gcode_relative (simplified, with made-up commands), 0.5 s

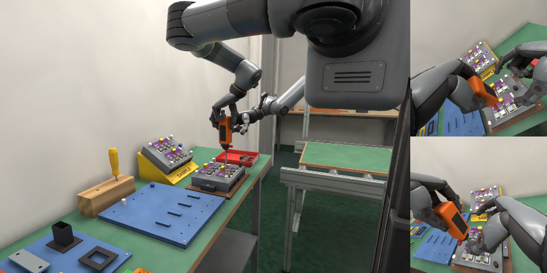R 454 -222 196, 0 83 -56, 100 0 0, 47, tips 17 4 123, 27 89 124, 6 44 75, -13 40 66. L 456 -155 231, -2 -2 -100, -100 -8 2, 35, tips 14 -20 123, 26 -71 124, 6 -73 124, -14 -43 57. Base. Camera 38 665 414, 51 -82 -24, -85 -52 -2

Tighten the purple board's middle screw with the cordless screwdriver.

T1 G91 G1 X0.0 Y0.0 Z0.0 A0.0 B0.0 C0.0 S46.0
T2 G91 G1 X0.0 Y0.7 Z-3.5 A0.0 B0.0 C0.0 S20.0
